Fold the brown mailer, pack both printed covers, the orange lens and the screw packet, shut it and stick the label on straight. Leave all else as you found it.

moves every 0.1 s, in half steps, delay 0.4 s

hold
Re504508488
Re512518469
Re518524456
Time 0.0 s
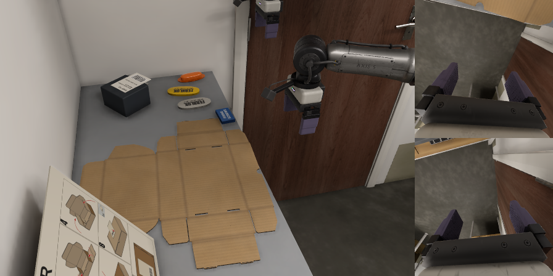C538 R549620550500600500479500598094e624575584 L558636441500600501479499598094e638584424

Re515522453
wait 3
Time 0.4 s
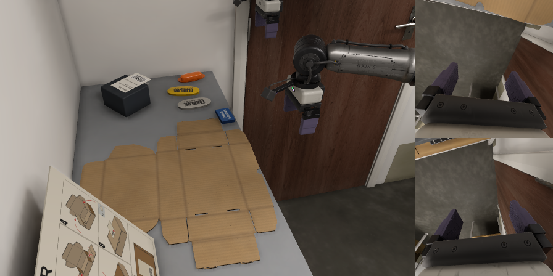C538 R549620550500600500479500598094e625577581 L558636441500600501479499598094e638584424

hold
hold
B504500502
B516500507
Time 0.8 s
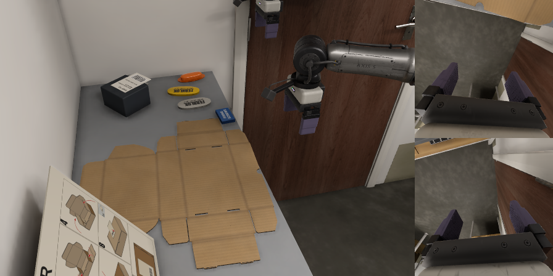C538 R549620550500600500479500598094e627580575 L558636441500600501479499598094e638584424

B531500513
B544500519
B553500523
B557499525
B556497525
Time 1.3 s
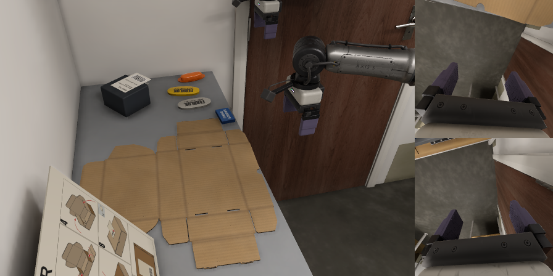C538 R547621549500600500478500598094e624580574 L557636440500600501478499598094e636584423

B551497522
B542497518
B529497513
B513498506
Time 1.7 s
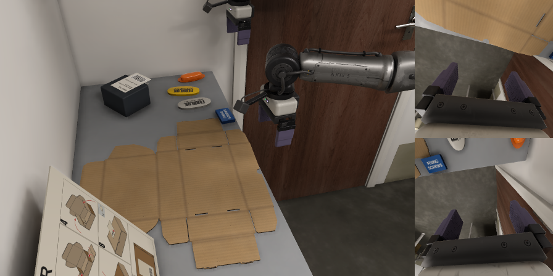C538 R521620536500600500472500596094e596580567 L538636428500600501472499596094e619584417

hold
hold
hold
hold
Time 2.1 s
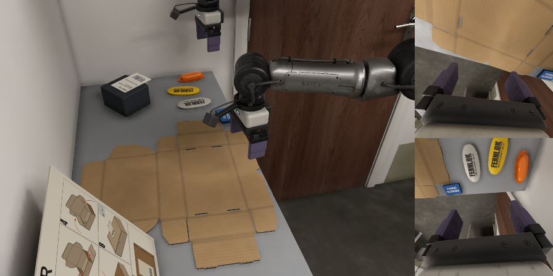C538 R498620525500600500467500594094e573580560 L522636418500600501467499594094e604584411

hold
hold
R491496477500502500460 L487490487500502500460
R479492454500504500460 L472482473500504500460
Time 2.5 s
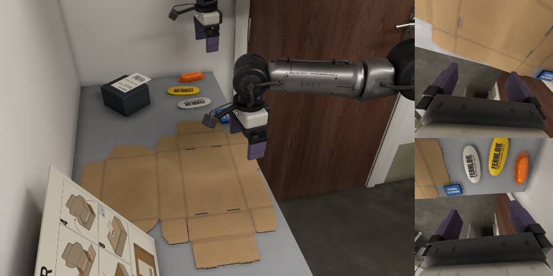C538 R499620525500600500466500594094e572580560 L522636419500600501466499594094e603584411

R470488432500506500460 L458472458500506500460
R465488425500506500500 L453468454500506500460
R465488421500506500500 L451466451500506500460
R464486419500508500460 L450466449500506500460
